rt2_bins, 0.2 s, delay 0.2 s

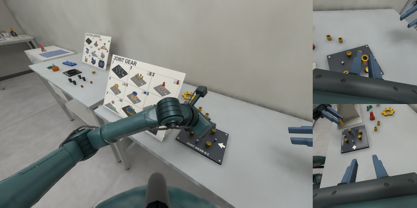R 327 -438 992, 46 67 -58, 82 -57 0, 38. L 389 -192 981, 31 -77 -56, -92 -38 1, 17. Base. Camera 115 0 1296, 77 0 -64, 1 -100 0

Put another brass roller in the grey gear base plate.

0 128 128 128 128 128 128 167 126 116 109 127 128 123 254 128 128 128
